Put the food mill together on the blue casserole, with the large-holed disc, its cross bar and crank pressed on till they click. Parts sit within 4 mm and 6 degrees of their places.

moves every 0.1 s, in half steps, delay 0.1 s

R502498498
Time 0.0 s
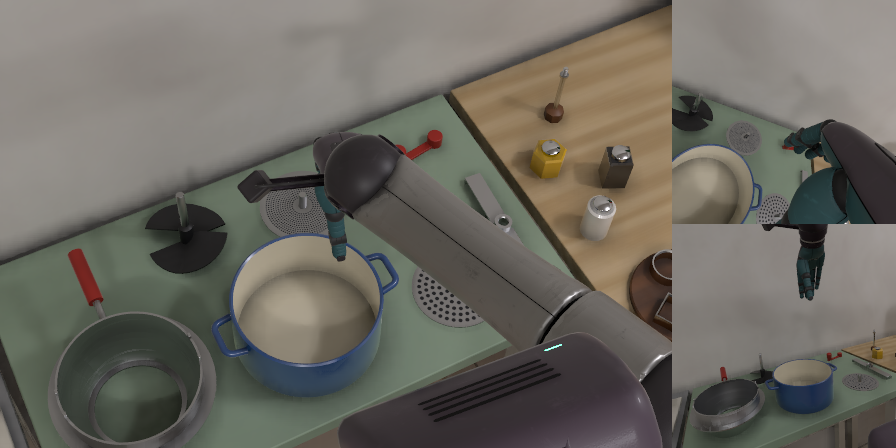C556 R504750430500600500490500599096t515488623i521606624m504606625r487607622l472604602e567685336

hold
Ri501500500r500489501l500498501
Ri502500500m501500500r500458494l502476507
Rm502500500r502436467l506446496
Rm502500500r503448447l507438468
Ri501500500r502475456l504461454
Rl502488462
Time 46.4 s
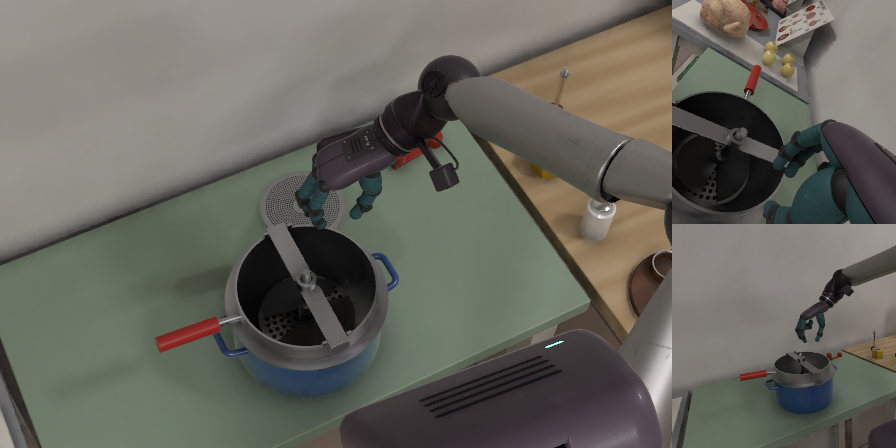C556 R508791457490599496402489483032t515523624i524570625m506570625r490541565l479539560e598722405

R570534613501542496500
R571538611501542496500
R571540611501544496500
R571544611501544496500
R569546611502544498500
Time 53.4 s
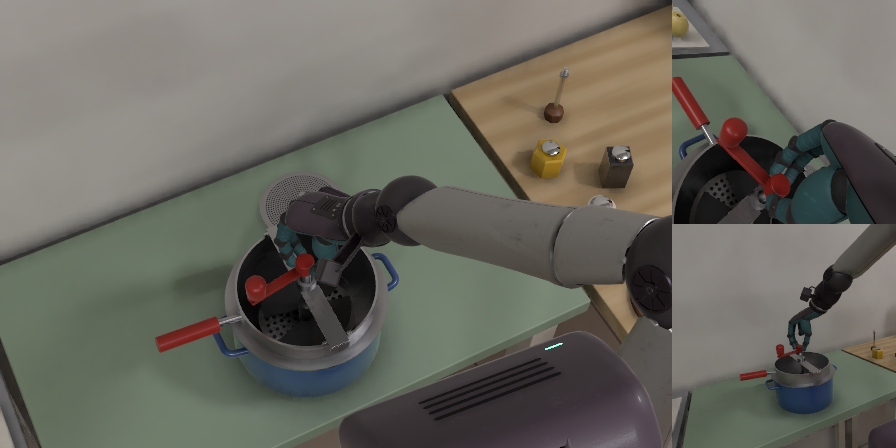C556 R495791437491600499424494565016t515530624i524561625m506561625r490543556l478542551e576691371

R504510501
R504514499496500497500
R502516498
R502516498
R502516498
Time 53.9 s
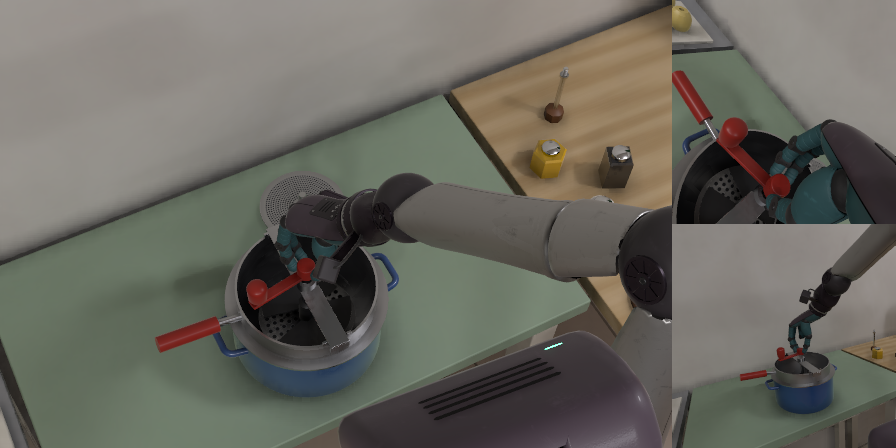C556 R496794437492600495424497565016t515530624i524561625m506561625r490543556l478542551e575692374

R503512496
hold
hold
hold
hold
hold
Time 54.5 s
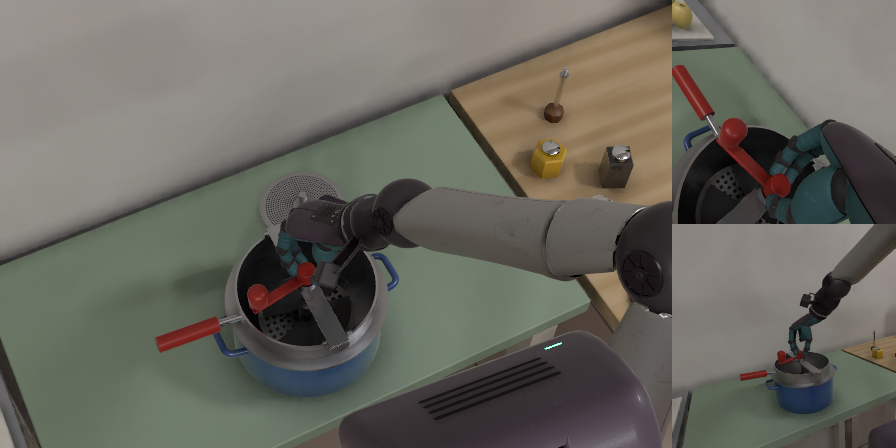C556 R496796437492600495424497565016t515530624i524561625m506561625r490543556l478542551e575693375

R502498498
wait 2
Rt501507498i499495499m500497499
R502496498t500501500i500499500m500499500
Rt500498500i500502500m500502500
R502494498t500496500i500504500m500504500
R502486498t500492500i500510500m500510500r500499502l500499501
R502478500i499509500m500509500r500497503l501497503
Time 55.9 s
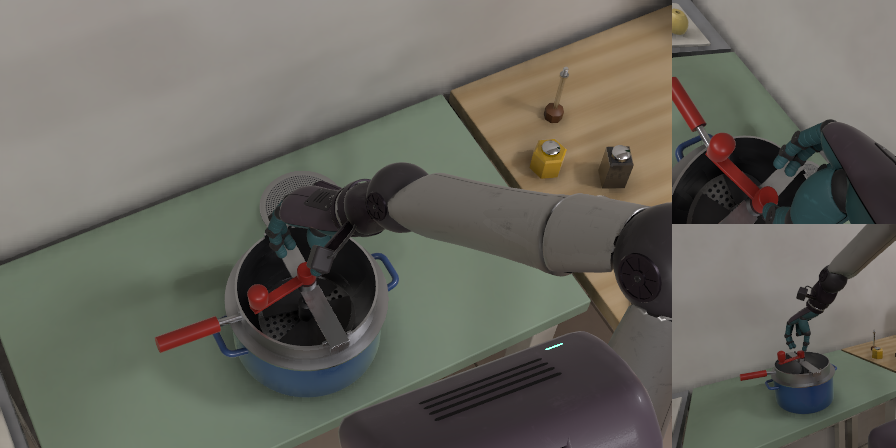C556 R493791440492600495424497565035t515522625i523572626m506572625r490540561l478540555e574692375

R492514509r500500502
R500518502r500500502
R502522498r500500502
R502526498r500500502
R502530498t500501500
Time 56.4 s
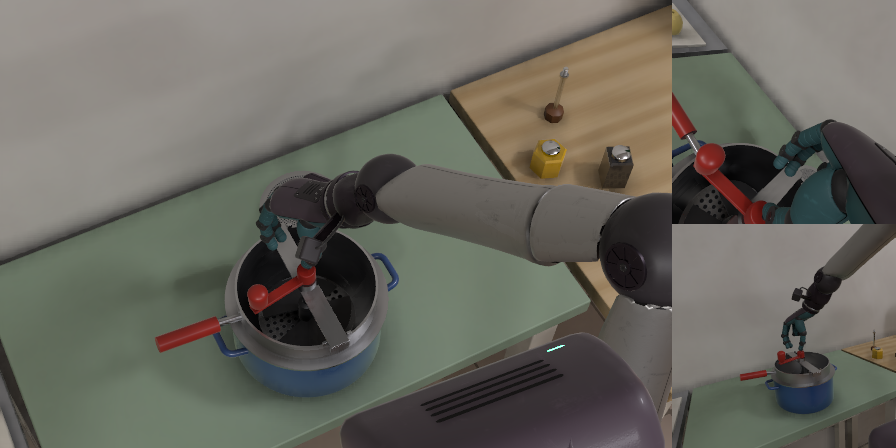C556 R491792442493600495424498565035t515522624i523572626m506572625r490540565l479539559e571693379

hold
hold
hold
R502520498t500501501
R502510498
R502490498
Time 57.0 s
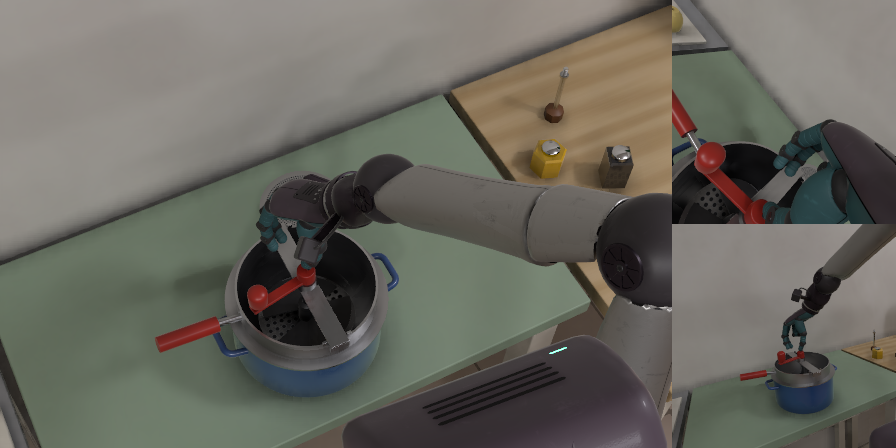C556 R491792442494600495424499565035t515522624i523572626m506572625r490540566l479539559e571693378

R502466498t499493501i500506500m500506500
R505436493t499487500i500511500m500511500
R511414482t500489500
R522412463
R533420449
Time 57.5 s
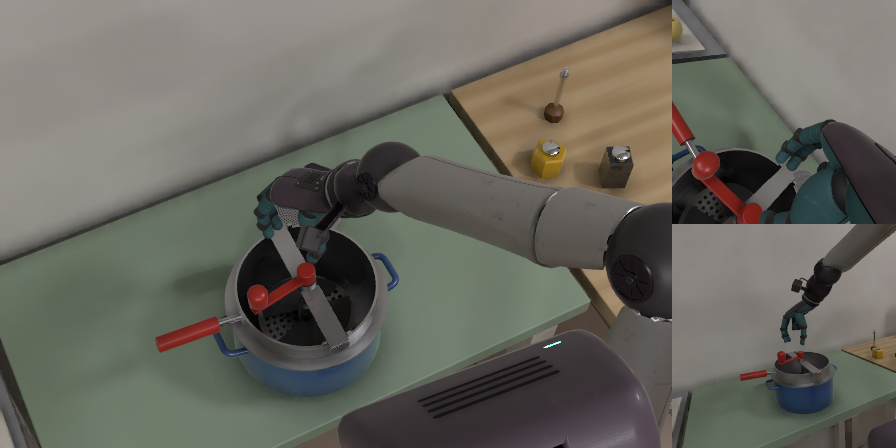C556 R492784442493600495424498565053t515513625i523581626m506581626r490540566l479539559e573691373

R538436444
R536450445
R527468458
R519480471
R511490484
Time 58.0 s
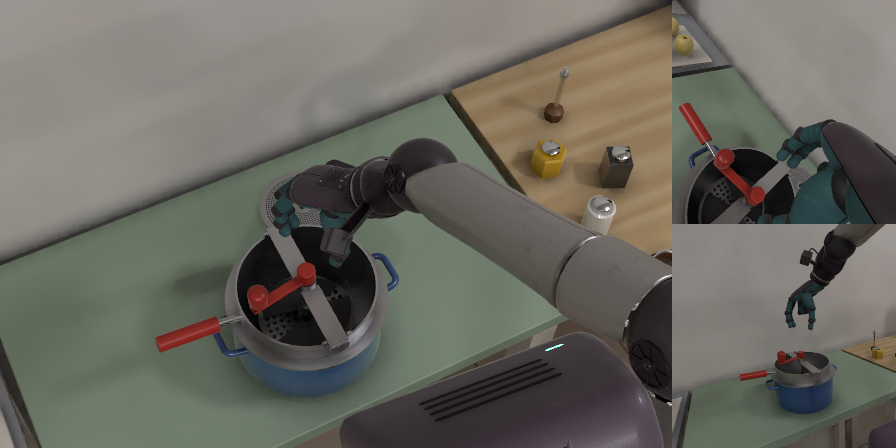C556 R498771432492600496424497565057t515511625i523582626m506583625r490540566l479539559e571686351

hold
hold
hold
hold
hold
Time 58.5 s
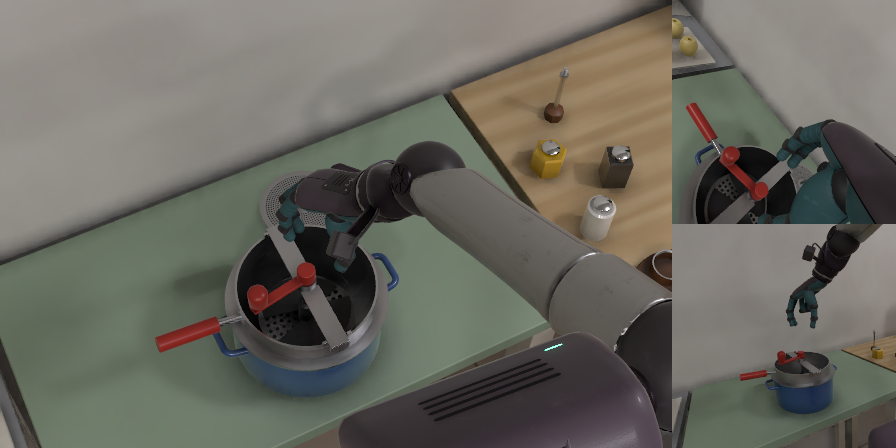C556 R499770430492600495424497565057t515511625i523582626m506583625r490540566l479539559e569685347

hold
hold
hold
hold
hold
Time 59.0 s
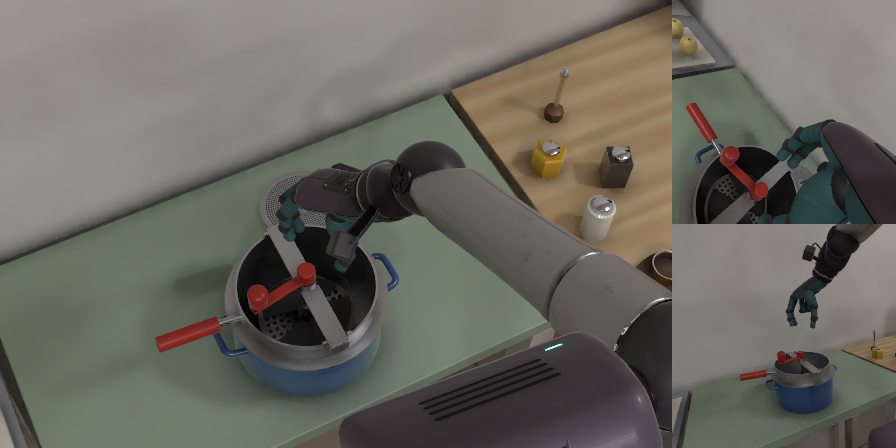C556 R499770430492600495424497565057t515511625i523582626m506583625r490540566l479539559e569685347

done
